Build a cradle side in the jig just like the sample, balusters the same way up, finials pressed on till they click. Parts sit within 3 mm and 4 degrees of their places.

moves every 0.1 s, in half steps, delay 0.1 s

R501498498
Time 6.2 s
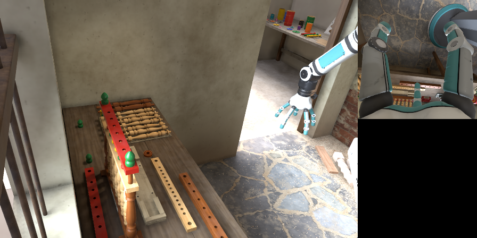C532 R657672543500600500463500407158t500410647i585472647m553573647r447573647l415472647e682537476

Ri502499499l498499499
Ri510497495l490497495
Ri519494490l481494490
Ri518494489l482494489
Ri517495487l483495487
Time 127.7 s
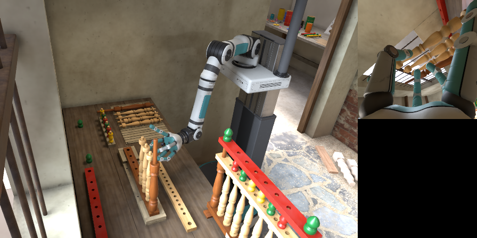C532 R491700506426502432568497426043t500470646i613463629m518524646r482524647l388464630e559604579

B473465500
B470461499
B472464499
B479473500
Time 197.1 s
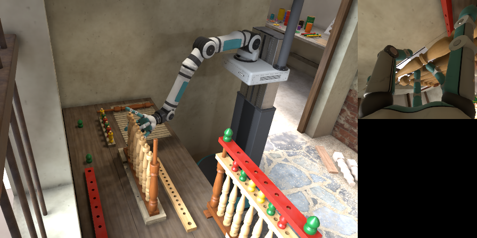C532 R460700542433503426574498433044t500470647i607466635m517524646r482524647l388464630e547613623

R505498507
R511496514i504498496
R523496527
R533494538i502499498r500501500
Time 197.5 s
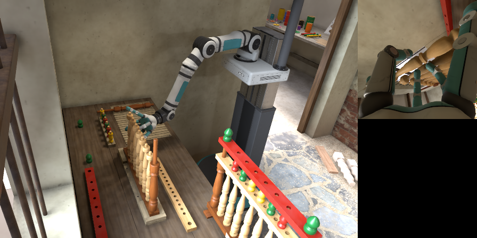C532 R461700544433503426574498433044t500470647i611464631m517524647r482524647l388463630e546612623

R535496548501502498500t500498500m501502500r499502500
R529500554504504495500
R514508562513506491500
R499512571520510485500m501501500
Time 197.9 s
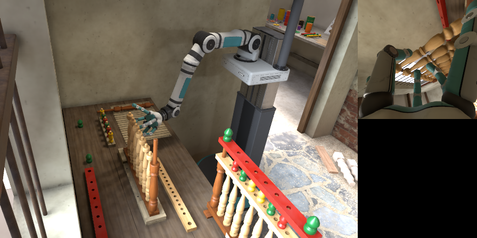C532 R467700553432505427573498432047t500468647i613463629m518525647r482525647l388463629e546605624

R489516577525512481500
R487516582528514480500
R482516587528514480500
R480516591526514479500
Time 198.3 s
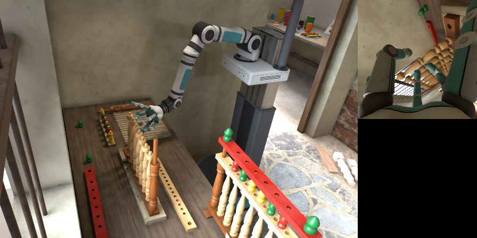C532 R466705569428526436567502426048t500468647i613463629m519526647r481526647l388463629e545594630

R479516594526514479500
R478514596527516477500
R475514597527516477500
R472514598525516476500
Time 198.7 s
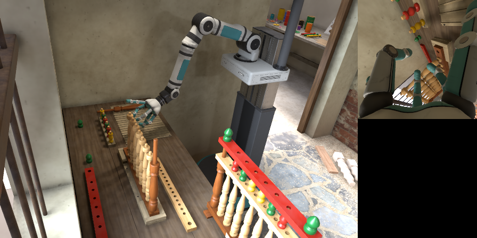C532 R461709589428549451559506420048t500468647i613463629m519526647r481526647l388463629e543585638

R472514600525514476500
R473514600523514476500
R472512600523514476500
R472514600522514473500
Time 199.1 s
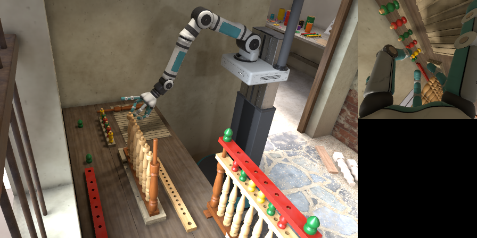C532 R456714611434568469552511415048t500468647i613463629m519526647r481526647l388463629e541580647

R473514592519514474500
R479512581516512477500
R482512574514510476500
R479512581513510473500
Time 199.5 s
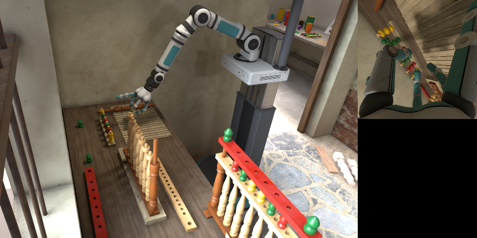C532 R450717631446583485546514412048t500468647i613463629m519526647r481526647l388463629e539580655

R478514591513510469500
R478512596511510468500
R481514593509510467500
R482512591508508466500
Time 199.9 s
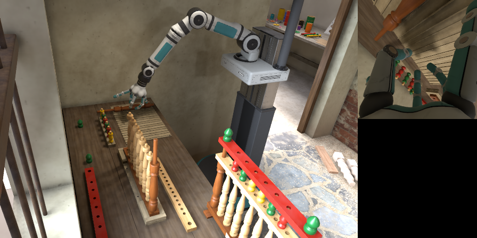C532 R446721649466594496543512410048t500468647i613463629m519526647r481526647l388463629e535586663

R484510588506508465500
R487506581502508468500
R491506569500506473500
R495502551500504482500
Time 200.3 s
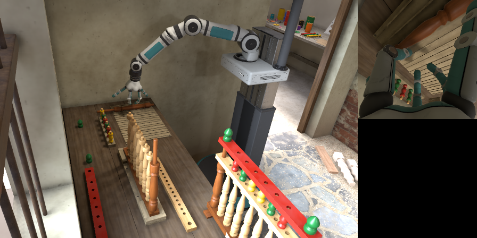C532 R443724668490600501539504408048t500468647i613463629m519526647r481526647l388463629e531599672

R498500532499502488500
R500498513
hold
hold
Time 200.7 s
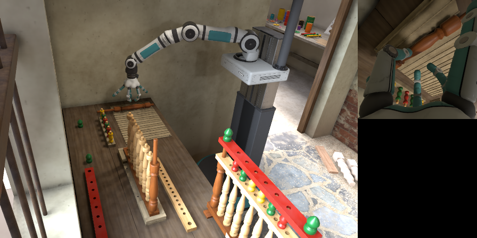C532 R442724676500600500538500407048t500468647i613463629m519526647r481526647l388463629e529608676

hold
hold
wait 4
R504498500
hold
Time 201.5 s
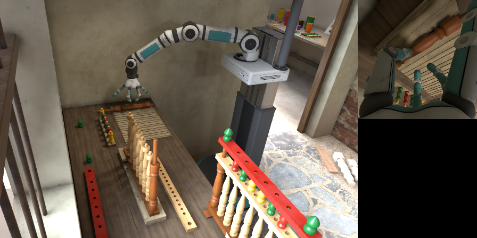C532 R442724676500600500538500407048t500468647i613463629m519526647r481526647l388463629e529608676

R503498499
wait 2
R502506501
R502516501
R502530501
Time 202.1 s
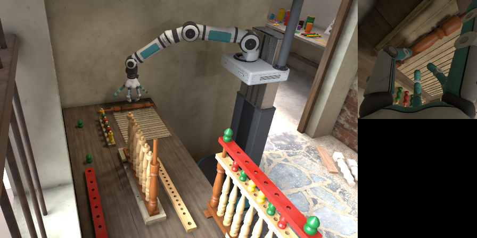C532 R443725676500600500538500407048t500468647i613463629m519526647r481526647l388463629e529608676

R499538502
R501544503500498500500
R501542503
R502538501
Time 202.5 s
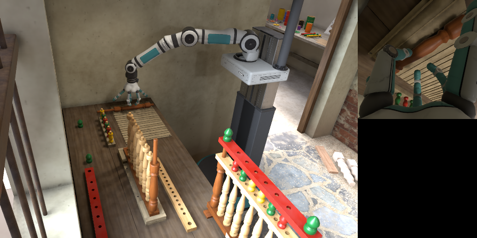C532 R442733676500600500538500408048t500468647i613463629m519526647r481526647l388463629e529616676

R502532501
R502520501
R502512501
hold
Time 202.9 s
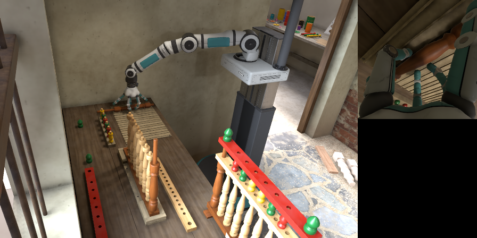C532 R442740676500600500539500408048t500468647i613463629m519526647r481526647l388463629e529625676

hold
Rt500503500m499499500r501499500
Rt500506500m497496500r503496500
Rt500509500m495493500r505493500
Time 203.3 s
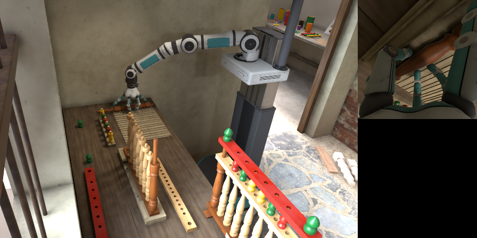C532 R442741676500600500539500408048t500468647i613463629m519526647r481526647l388463629e530626676

Rt500510500m494491500r506491500
Rt500506500m496494500r503496500
Rt500500499m500500499r503495499
Rt500514492i499501501m493489493r507491494l502501502
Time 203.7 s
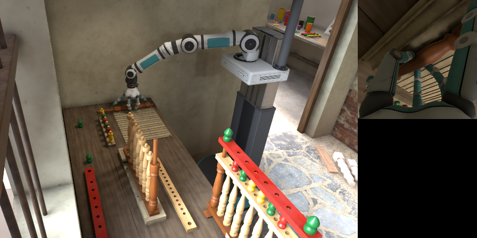C532 R442741676500600500539500408033t500476648i613463629m514521648r486519647l388463629e530626676

Rt500526484i496502504m488481487r512483488l505502505
Rt500534477i494502505m484475482r516477482l506502505
Rt500534477i494502505r514476483l506502505
Rt500533476i494502505m489475484l506502505
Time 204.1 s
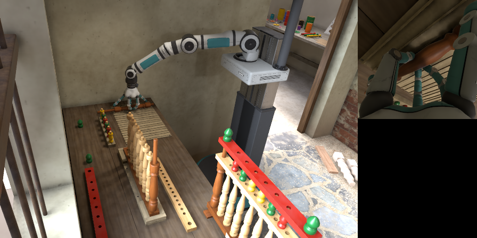C532 R442741676500600500539500408027t500478646i610465632m509519645r490518645l392465633e530626676

Ri494502505m491475485r511475483l506502505
Ri494502505m492475485l506502505
Rt500533477i494502504m492474485r510474483l504501503
R503490499i497501502m493474485
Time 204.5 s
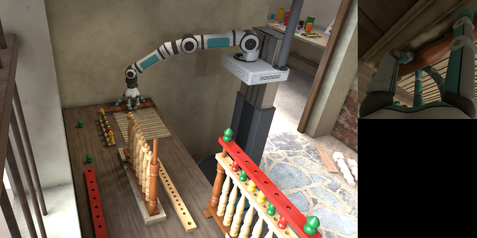C532 R442741676500600500539500408026t500478646i603467638m508519645r491518645l399467639e530626676

R503480499
R503462499501500503500i497501501m494473485r509473483
R504450497
R506442483505498509500i496501502m494473485r508473483
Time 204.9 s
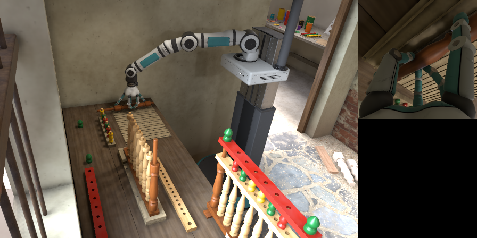C532 R442738676500600500539500408026t500478646i598468641m509519645r491518645l400467640e529621676

R513444469509496518500i494501503m495473485r507473483
R521446452507494526500
R528452442506490529500
R533452432500488531500t500533476i497501501m496473486r506473484
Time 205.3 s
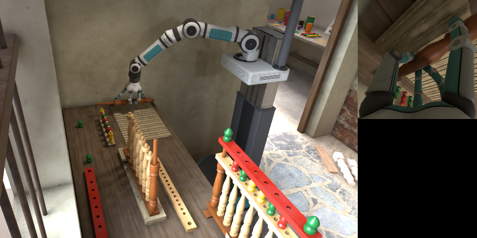C532 R444726670487599504541509409026t500478646i592470644m509519645r490518645l400467640e531599671

R537454424496486531500
R537456420491484531500
R535460415488484530500m497473486r505473484
R530464410484484528500
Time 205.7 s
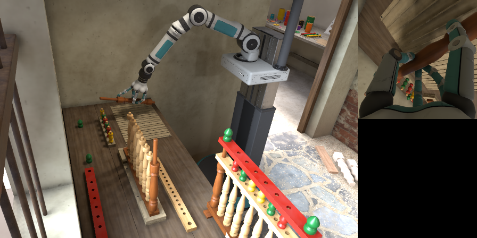C532 R450717654464593500547518413026t500478646i589471645m509519645r490518645l400467640e537580664

R528468407482482527500t500534476m498473486r504472484
R526474406479482525500
R525478403476482522500m499473486r503472484
R521480401474482521500
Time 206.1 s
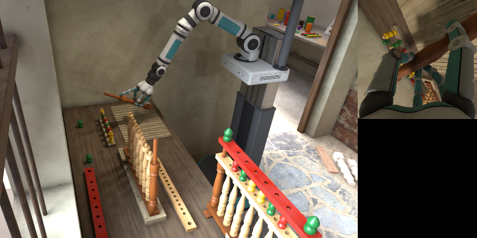C532 R455710633447583483554518417026t500478646i589471645m509518645r490518645l400467640e543572657

R516480403474482521500
R512484406473482518500m500473487r502472485
R510486407472482517500
R506486410472482517500m501473487
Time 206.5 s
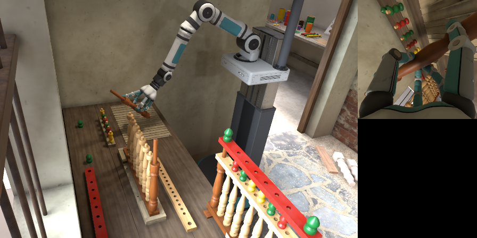C532 R458705611439569462562512422026t500478646i589471645m510518645r490518645l400467640e544573651

R503486412470482516500
R501488416470482516500t500534475m502473487r501472485
R500488418471482515500
R497486423471482515500
